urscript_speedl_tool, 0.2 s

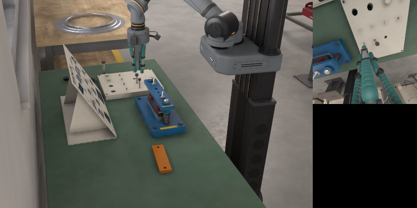R -77 754 1704, 1 100 -2, -69 2 73, 24. Base. Camera 879, 0 48 88, 100 -1 0

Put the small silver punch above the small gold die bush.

speedl(in_tool([-0.005, 0.008, 0.048, 0.00, 0.00, -0.20]), a=5)
rq_move(206)
set_base([0.000, 0.000, 0.00])
